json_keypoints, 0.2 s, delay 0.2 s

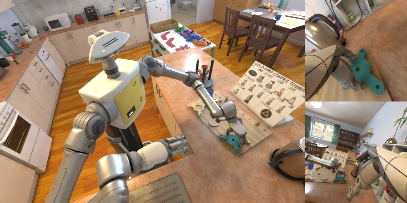R 410 -168 416, 18 61 -77, 74 43 52, 104, tips 9 -10 133, 25 112 135, 7 113 135, -11 113 131. L 685 210 30, 0 0 -100, -89 46 0, 73, tips 12 -8 134, 26 -98 136, 7 -96 135, -11 -44 68. Base. Camera 529 -396 927, -40 58 -71, 88 45 -13
{"right": {"points": [388.3, -241.7, 508.7, 364.6, -194.9, 384.3, 455.8, -141.4, 448.5], "thumb": [8.8, -10.0, 133.1], "index": [24.9, 112.3, 134.9], "middle": [6.5, 112.7, 135.3], "ring": [-11.4, 113.1, 131.3]}, "left": {"points": [685.2, 210.6, 149.9, 644.1, 231.8, 29.8, 726.7, 189.1, 30.0], "thumb": [11.6, -8.0, 134.3], "index": [25.7, -98.5, 135.6], "middle": [6.6, -96.0, 135.0], "ring": [-10.8, -43.9, 68.1]}, "base": [0.0, 0.0, 0.000]}

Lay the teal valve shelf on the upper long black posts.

{"right": {"points": [388.2, -241.8, 508.8, 364.5, -195.0, 384.4, 455.6, -141.5, 448.6], "thumb": [8.8, -9.9, 133.1], "index": [24.9, 112.2, 134.9], "ring": [-11.4, 113.0, 131.4]}, "left": {"points": [684.6, 212.5, 159.9, 650.5, 230.1, 39.8, 719.2, 194.6, 40.0], "thumb": [12.5, -36.6, 131.0], "index": [24.7, -80.2, 134.7], "middle": [6.6, -81.6, 133.0], "ring": [-10.8, -44.9, 63.1]}, "base": [0.0, -0.1, 0.000]}
